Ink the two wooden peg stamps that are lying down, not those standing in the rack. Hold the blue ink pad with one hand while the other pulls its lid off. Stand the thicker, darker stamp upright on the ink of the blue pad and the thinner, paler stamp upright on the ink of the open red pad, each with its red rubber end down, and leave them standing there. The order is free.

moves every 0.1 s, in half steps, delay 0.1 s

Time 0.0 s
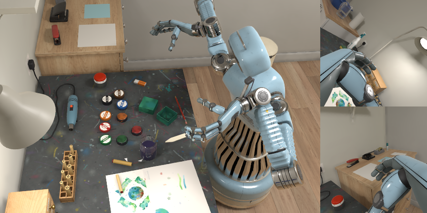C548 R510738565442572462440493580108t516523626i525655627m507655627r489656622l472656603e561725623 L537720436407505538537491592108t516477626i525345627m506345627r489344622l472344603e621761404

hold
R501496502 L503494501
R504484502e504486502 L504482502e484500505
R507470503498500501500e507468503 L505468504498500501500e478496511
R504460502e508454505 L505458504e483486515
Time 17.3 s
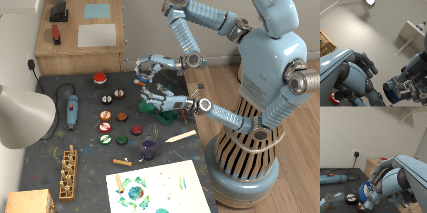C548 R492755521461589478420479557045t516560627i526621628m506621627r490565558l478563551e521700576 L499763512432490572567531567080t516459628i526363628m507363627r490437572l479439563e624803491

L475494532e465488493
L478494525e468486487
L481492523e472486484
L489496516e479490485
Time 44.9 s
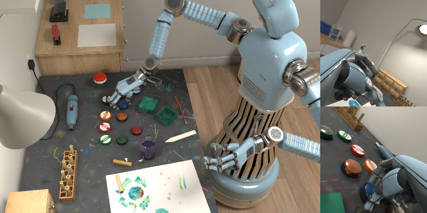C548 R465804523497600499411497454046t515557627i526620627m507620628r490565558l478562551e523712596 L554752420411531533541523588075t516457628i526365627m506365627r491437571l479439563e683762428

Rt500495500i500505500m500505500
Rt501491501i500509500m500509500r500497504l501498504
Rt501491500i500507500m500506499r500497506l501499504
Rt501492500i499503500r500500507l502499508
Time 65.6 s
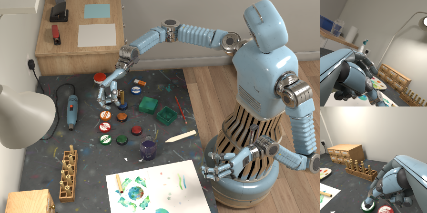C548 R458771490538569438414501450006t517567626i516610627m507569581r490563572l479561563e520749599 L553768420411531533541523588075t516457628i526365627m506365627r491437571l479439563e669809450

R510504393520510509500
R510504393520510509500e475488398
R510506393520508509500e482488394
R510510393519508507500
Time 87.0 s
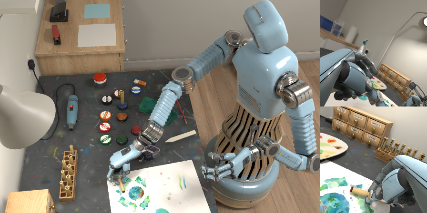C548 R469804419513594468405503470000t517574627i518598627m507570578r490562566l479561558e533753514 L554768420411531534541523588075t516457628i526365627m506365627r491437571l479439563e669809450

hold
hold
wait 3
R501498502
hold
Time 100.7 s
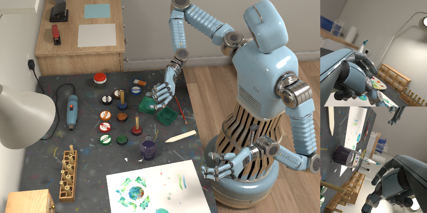C548 R499766496409535480520496402030t517552628i516627627m507569582r490563571l479561563e531724613 L554767420411531534541523588075t516457628i526365627m506365627r491437571l479439563e669809450

hold
hold
hold
hold
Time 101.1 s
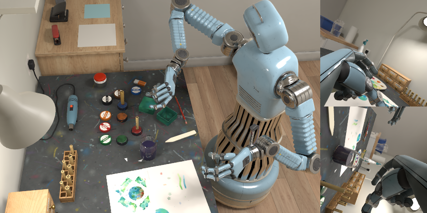C548 R499766496409535480520496402030t517552628i516627627m507569582r490563571l479561563e531724613 L554767420411531534541523588075t516457628i526365627m506365627r491437571l479439563e669809450

hold
hold
hold
hold
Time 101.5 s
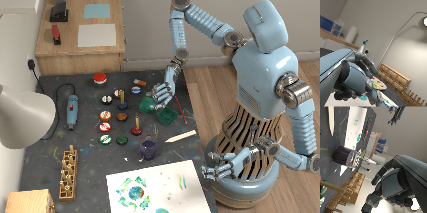C548 R499766496409535480520496402030t517552628i516627627m507569582r490563571l479561563e531724613 L554767420411531534541523588075t516457628i526365627m506365627r491437571l479439563e669809450

hold
hold
hold
hold
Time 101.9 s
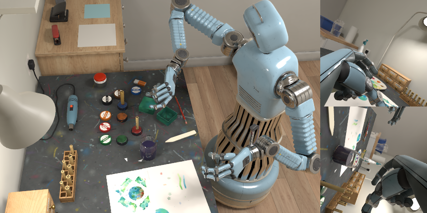C548 R499766496409535480520496402030t517552628i516627627m507569582r490563571l479561563e531724613 L554767420411531534541523588075t516457628i526365627m506365627r491437571l479439563e669809450

done
